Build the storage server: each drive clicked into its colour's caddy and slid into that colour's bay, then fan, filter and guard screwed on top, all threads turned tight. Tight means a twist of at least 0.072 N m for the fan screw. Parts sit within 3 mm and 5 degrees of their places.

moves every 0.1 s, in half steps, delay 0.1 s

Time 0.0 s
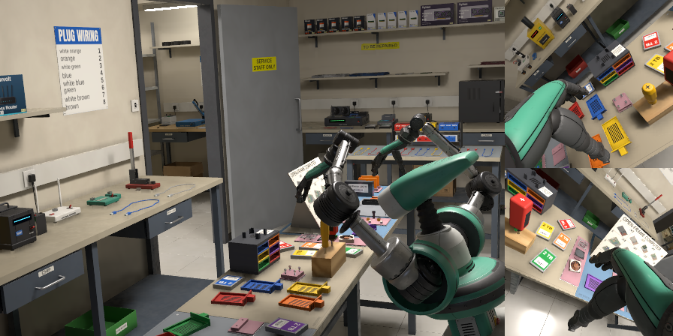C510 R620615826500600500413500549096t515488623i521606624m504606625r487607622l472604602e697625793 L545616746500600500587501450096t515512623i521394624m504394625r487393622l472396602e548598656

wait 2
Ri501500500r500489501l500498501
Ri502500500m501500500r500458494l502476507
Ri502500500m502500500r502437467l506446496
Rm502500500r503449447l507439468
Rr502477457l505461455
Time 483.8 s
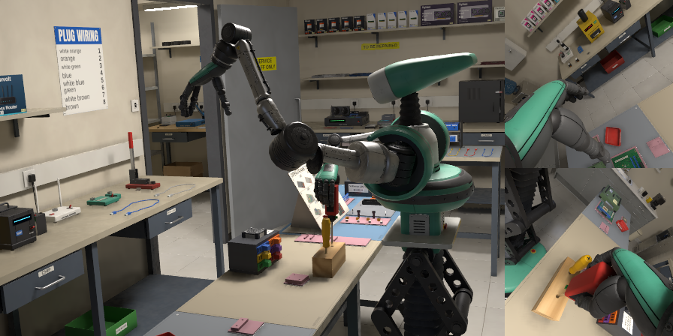C510 R562631796499600499463498407035t517521624i522571625m505572625r488563621l472567609e651573820 L465534670500600500592500461096t515512623i521394624m504394625r487393622l472396602e519553622

Rt505555470r501501500
R500502500
R500506500
R500506500r501498499
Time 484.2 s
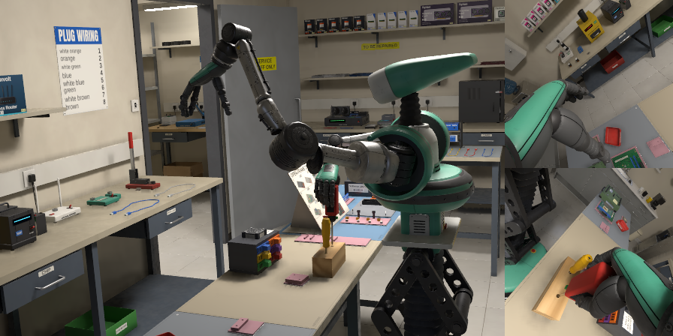C510 R563632796499600499463498407035t516521624i522571625m505572625r488564622l472567609e651573820 L465534670500600500592500461096t515512623i521394624m504394625r487393622l472396602e519553622

R500506500
R500506498
R500506498r501497499
R500506498
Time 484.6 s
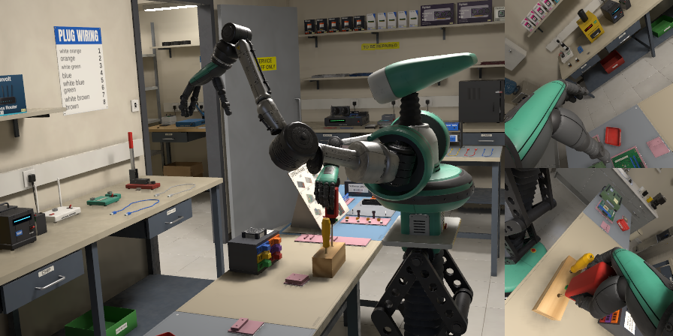C510 R562634796499600499463498407035t516521624i522571625m505572625r488564621l472567609e651573820 L465534670500600500592500461096t515512623i521394624m504394625r487393622l472396602e519553622

R500506500
R500504500
hold
hold
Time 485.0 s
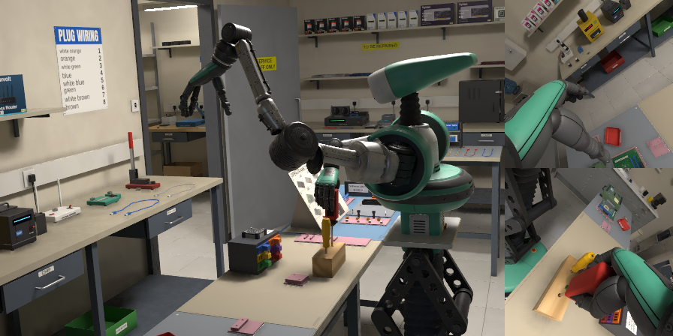C510 R562635796499600498463498407035t516521624i522571625m505572625r488564621l472567609e651573820 L465534670500600500592500461096t515512623i521394624m504394625r487393622l472396602e519553622

hold
R502520500
R502542500
R500552498
R500546500
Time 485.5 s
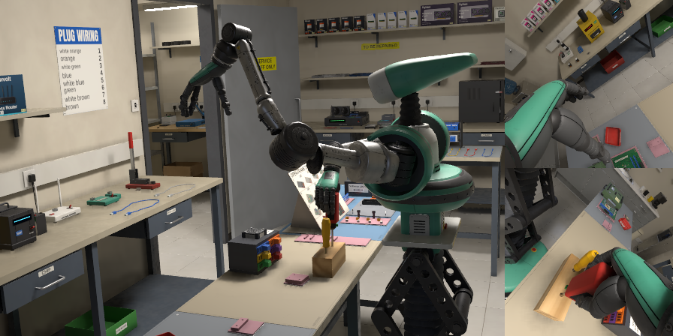C510 R563641796499600498463498407035t516521624i522571625m505572625r488564621l472567609e650575820 L466534669500600500592500461096t515512623i521394624m504394625r487393622l472396602e519553622

R502538500
R501528502
R501518502
hold
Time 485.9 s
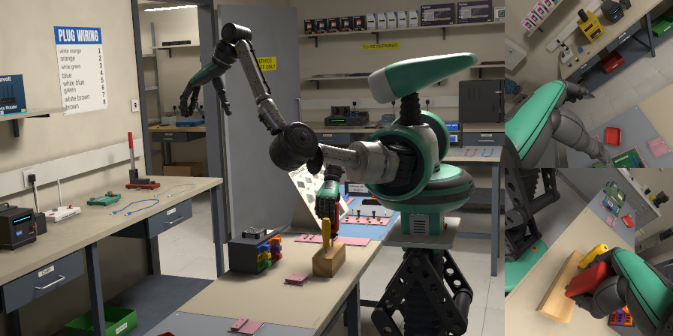C510 R562648795499600498463498407035t516522624i522571625m505572625r488564621l472567609e649577820 L465534669500600500592500461096t515512623i521394624m504394625r487393622l472396602e519553622

hold
hold
R500498502
hold
hold
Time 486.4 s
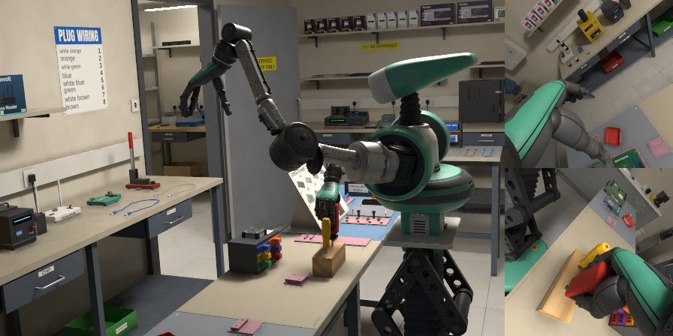C510 R562648795499600499463498407035t516521624i522571625m505572625r488563621l472567609e648577820 L465534669500600500592500461096t515512623i521394624m504394625r487393622l472396602e519554622

R501498502
R500498500
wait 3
R500498500500500500500
hold
hold
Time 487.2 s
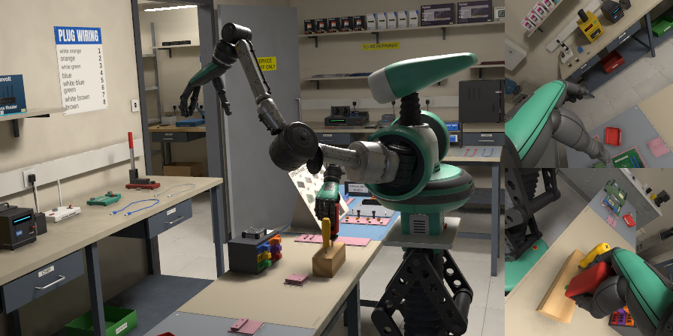C510 R562648795499600499463499407035t516521624i522571625m505572625r488563621l472567609e648577821 L465534669500600500592500461096t515512623i521394624m504394625r487393622l472396602e519553622

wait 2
R500500500t503534489i498479494m500488497r501499500
Rt500503500i500498500m500499500r500499500
Rt500499500i500501500m500501500r500501500l500501500
Rt500499500i500501500m500501500r500502500l500502500
Rt500499500i500502500m500502500r500503500l500503500
